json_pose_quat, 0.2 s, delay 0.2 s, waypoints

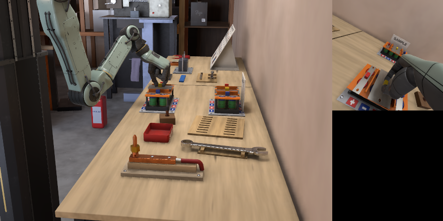R 255 483 106, -5 17 -98, 97 25 0, 4, tips 19 39 148, 21 71 150, 8 54 76, -14 52 67. Base. Camera 916 -1054 513, -36 88 -31, 92 38 0
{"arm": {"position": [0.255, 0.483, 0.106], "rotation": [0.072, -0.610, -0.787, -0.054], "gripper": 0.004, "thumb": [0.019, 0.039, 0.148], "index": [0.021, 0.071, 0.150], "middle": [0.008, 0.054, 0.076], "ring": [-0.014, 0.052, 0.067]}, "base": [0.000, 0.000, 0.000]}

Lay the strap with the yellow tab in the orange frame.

{"arm": {"position": [0.255, 0.482, 0.102], "rotation": [0.078, -0.620, -0.778, -0.056], "gripper": 0.000, "thumb": [0.020, 0.051, 0.145], "index": [0.023, 0.059, 0.146]}}
